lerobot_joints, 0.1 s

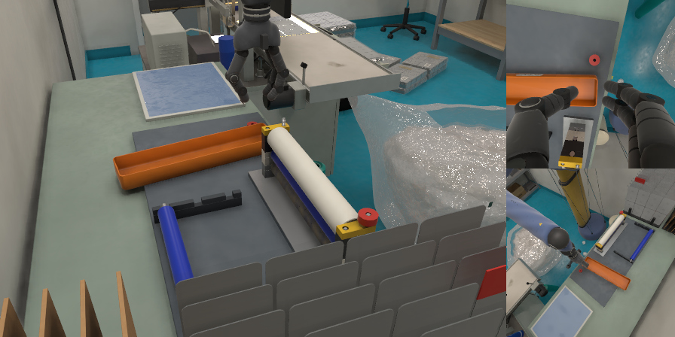R joints 70 89 -88 88 -71 0 -85, 520 -849 1000, 1 0 -100, -99 10 -1, 43, tips 0 -33 177, 15 32 178, -15 32 178. Torso joints 905. Base. Camera 1008 55 1442, -39 -74 -54, -88 47 -2
{"j1.pos": 70.2, "j2.pos": 89.5, "j3.pos": -88.3, "j4.pos": 88.4, "j5.pos": -71.1, "j6.pos": 0.0, "j7.pos": -85.3, "grip.pos": 28, "thumb_x.pos": 0.0, "thumb_y.pos": -33.4, "thumb_z.pos": 176.7, "index_x.pos": 15.2, "index_y.pos": 32.0, "index_z.pos": 177.9, "middle_x.pos": -15.2, "middle_y.pos": 32.1, "middle_z.pos": 178.2, "t1.pos": 904.8, "forward.pos": 0.0, "left.pos": 0.0, "turn_left.pos": 0.0}

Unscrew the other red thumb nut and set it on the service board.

{"j1.pos": 71.0, "j2.pos": 89.3, "j3.pos": -85.8, "j4.pos": 94.4, "j5.pos": -74.6, "j6.pos": -1.1, "j7.pos": -62.7, "grip.pos": 28, "thumb_x.pos": 0.0, "thumb_y.pos": -33.8, "thumb_z.pos": 176.6, "index_x.pos": 15.2, "index_y.pos": 31.6, "index_z.pos": 177.9, "middle_x.pos": -15.2, "middle_y.pos": 32.6, "middle_z.pos": 178.0, "t1.pos": 904.8, "forward.pos": 0.2, "left.pos": 0.0, "turn_left.pos": 0.0}
